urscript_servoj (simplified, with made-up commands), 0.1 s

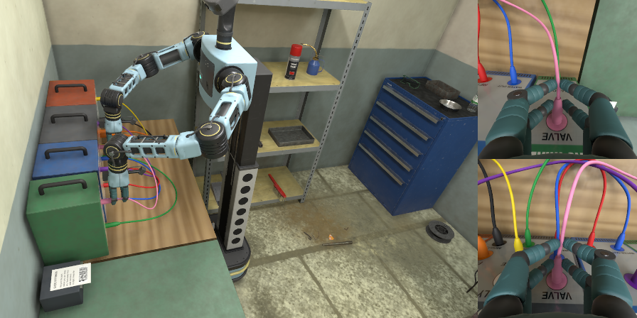R joints 68 7 -81 70 64 -86 -30, 509 14 1057, 6 0 -100, -3 100 0, 2, tips 19 -3 128, 19 15 129, -19 13 131, -19 -12 130. L joints 70 59 -85 87 78 -74 -57, 518 345 1056, 7 1 -100, -6 100 0, 1, tips 19 10 129, 19 -7 129, -19 -12 131, -19 14 132. Torso joints 914. Base. Camera 518 1255 1916, -35 -72 -60, -93 35 13
right: servoj([1.1801, 0.1244, -1.4166, 1.2250, 1.1178, -1.5027, -0.5239])
right: rq_move(250)
right: set_thumb([0.019, -0.003, 0.128])
right: set_index([0.019, 0.015, 0.129])
right: set_middle([-0.019, 0.013, 0.131])
right: set_ring([-0.019, -0.012, 0.130])
left: servoj([1.2246, 1.0365, -1.4852, 1.5194, 1.3600, -1.2859, -1.0032])
left: rq_move(253)
left: set_thumb([0.019, 0.010, 0.129])
left: set_index([0.019, -0.007, 0.129])
left: set_middle([-0.019, -0.012, 0.131])
left: set_ring([-0.019, 0.014, 0.132])
set_torso([0.914])
set_base([0.000, 0.000, 0.0000])

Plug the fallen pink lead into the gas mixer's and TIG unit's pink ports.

right: servoj([1.1789, 0.1238, -1.4173, 1.2232, 1.1176, -1.5018, -0.5253])
right: rq_move(255)
right: set_thumb([0.019, 0.017, 0.114])
right: set_index([0.019, -0.021, 0.105])
right: set_middle([-0.019, -0.027, 0.101])
right: set_ring([-0.019, 0.027, 0.102])
left: servoj([1.2258, 1.0290, -1.4840, 1.5067, 1.3632, -1.2893, -1.0107])
left: rq_move(255)
left: set_thumb([0.019, -0.015, 0.113])
left: set_index([0.019, 0.029, 0.101])
left: set_middle([-0.019, 0.027, 0.100])
left: set_ring([-0.019, -0.029, 0.100])
set_base([0.000, 0.000, 0.0001])
